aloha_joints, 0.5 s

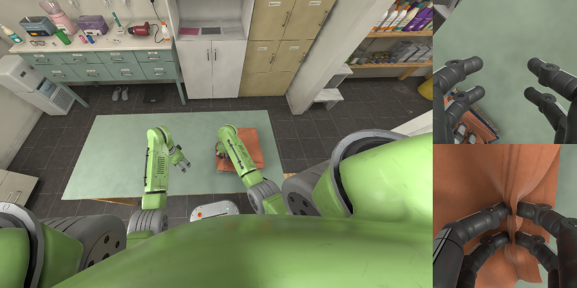R joints -10 -22 48 64 35 -109 -34, 422 -135 52, 0 0 -100, 18 98 0, 2, tips 18 -1 146, 18 17 144, -18 16 145, -18 -1 145. L joints -8 -30 61 70 137 137 -2, 378 119 131, -15 -12 -98, 75 63 -19, 46, tips 18 31 147, 18 -31 147, -18 -31 147, -18 31 147. Torso joints 845. Base. Head -12 63. Camera 93 -14 872, 45 -9 -89, -20 -98 0
[-0.139, -0.530, 1.058, 1.221, 2.384, 2.397, -0.035, 0.36, 0.018, 0.031, 0.147, 0.018, -0.031, 0.147, -0.018, -0.031, 0.147, -0.018, 0.031, 0.147, -0.183, -0.390, 0.842, 1.115, 0.611, -1.902, -0.600, 0.01, 0.018, -0.001, 0.146, 0.018, 0.017, 0.144, -0.018, 0.016, 0.145, -0.018, -0.001, 0.145, 0.845, 0.000, 0.000, 0.000, -0.202, 1.098]

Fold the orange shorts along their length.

[-0.140, -0.532, 1.060, 1.223, 2.383, 2.397, -0.035, 0.37, 0.018, 0.031, 0.146, 0.018, -0.031, 0.147, -0.018, -0.031, 0.147, -0.018, 0.030, 0.146, -0.149, -0.420, 0.861, 1.141, 0.625, -1.925, -0.623, 0.00, 0.019, 0.025, 0.128, 0.018, -0.020, 0.124, -0.018, -0.021, 0.124, -0.018, 0.035, 0.117, 0.845, 0.000, 0.000, 0.000, -0.202, 1.098]
